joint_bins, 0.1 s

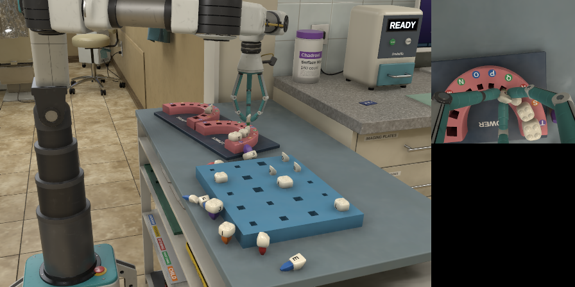R joints 92 32 -98 82 -90 82 -20, 581 -90 85, 1 0 -100, -35 -94 0, 12, tips 0 -11 199, 11 7 199, -11 7 199. Torso joints 364. Base. Camera 66 -1328 527, 29 88 -37, 95 -31 2

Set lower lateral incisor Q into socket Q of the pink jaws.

126 128 127 128 127 126 128 0 128 128 128 128 128 128 128 128 128 128 128 128 128
